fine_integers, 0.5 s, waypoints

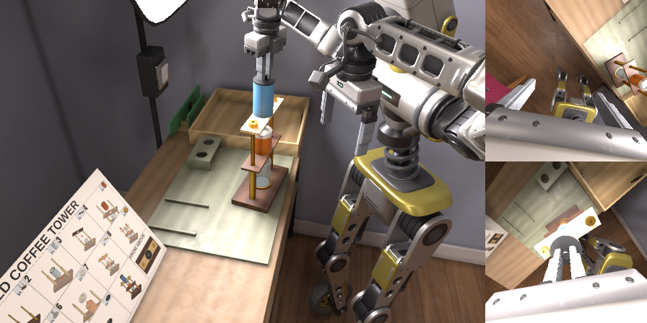R 312 -231 1212, 0 -5 -100, -91 -42 2, 15. L 312 138 1247, 0 0 -100, 0 -100 0, 110. Base. Camera 728 667 1664, -29 -74 -60, -93 37 -1
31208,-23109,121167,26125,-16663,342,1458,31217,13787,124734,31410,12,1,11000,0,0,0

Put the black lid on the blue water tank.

31219,-23084,121050,26142,-16525,328,9964,31234,13780,124732,31412,12,-4,11000,1,5,1
